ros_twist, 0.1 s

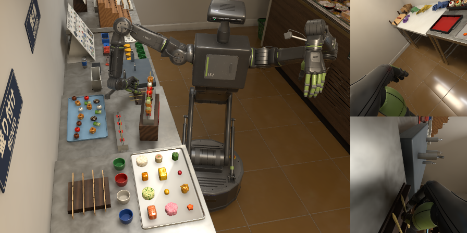R 13 -444 26, -21 73 -65, -96 -28 0, 0, tips 15 38 124, 16 53 126, 6 44 74, -10 41 65, -22 39 59. L 481 290 431, 0 0 -100, -100 0 0, 96, tips 15 12 123, 21 -106 124, 4 -106 125, -13 -107 122, -28 -104 102. Base. Camera 1628 -174 1161, -78 -3 -63, -6 100 3

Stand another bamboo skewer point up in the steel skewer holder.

right_twist: {linear: {x: 0.000, y: 0.000, z: 0.000}, angular: {x: 0.00, y: 0.00, z: 0.00}}
right_gripper: {position: 0.000}
right_thumb: {thumb_x: 0.000, thumb_y: 0.000, thumb_z: 0.000}
right_index: {index_x: 0.000, index_y: 0.000, index_z: 0.000}
right_middle: {middle_x: 0.000, middle_y: 0.000, middle_z: 0.000}
right_ring: {ring_x: 0.000, ring_y: 0.000, ring_z: 0.000}
right_little: {little_x: 0.000, little_y: 0.000, little_z: 0.000}
left_twist: {linear: {x: 0.000, y: 0.000, z: 0.000}, angular: {x: 0.00, y: 0.00, z: 0.00}}
left_gripper: {position: 0.096}
left_thumb: {thumb_x: 0.000, thumb_y: 0.000, thumb_z: 0.000}
left_index: {index_x: 0.000, index_y: 0.000, index_z: 0.000}
left_middle: {middle_x: 0.000, middle_y: 0.000, middle_z: 0.000}
left_ring: {ring_x: 0.000, ring_y: 0.000, ring_z: 0.000}
left_little: {little_x: 0.000, little_y: 0.000, little_z: 0.000}
cmd_vel: {linear: {x: 0.000, y: 0.000}, angular: {z: 0.00}}
